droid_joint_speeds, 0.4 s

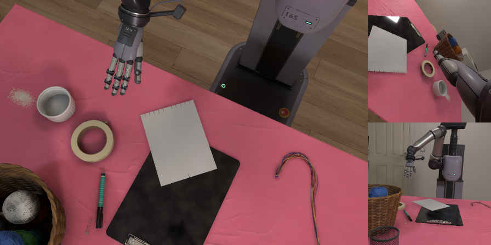R joints 160 -13 -42 124 -102 43 87, 427 -301 164, 0 0 -100, 100 3 0, 22, tips 47 87 63, 22 118 84, 3 125 90, -15 122 82. Torso joints 623. Camera 702 -44 838, -28 -13 -95, -44 90 1

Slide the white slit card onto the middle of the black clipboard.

[-0.05, 0.02, 0.80, 0.13, 0.77, -0.59, -0.41, 0.73, 0.000, 0.000, 0.000, 0.000, 0.000, 0.000, 0.000, 0.002, -0.001, 0.000, 0.000, 0.000, -0.001]
